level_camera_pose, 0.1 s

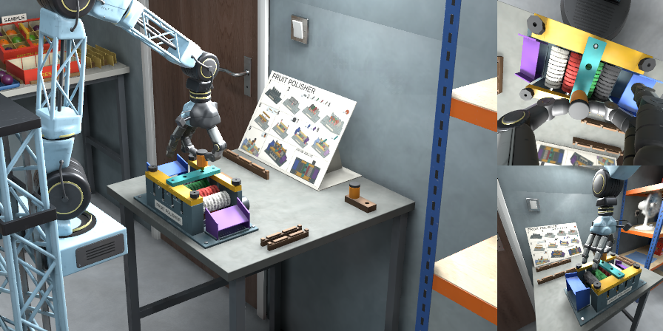R -137 930 2196, -1 100 0, -78 0 62, 26, tips 0 -28 158, 30 98 175, 0 22 160, -30 95 176. Base. Camera 1104, 0 40 92, 100 0 0
R466733799499600500422500562026t500500500i500500500m500500500r500500500 B500500500

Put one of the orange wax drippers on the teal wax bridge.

R465733799499600500422499562012t500506498m500490495
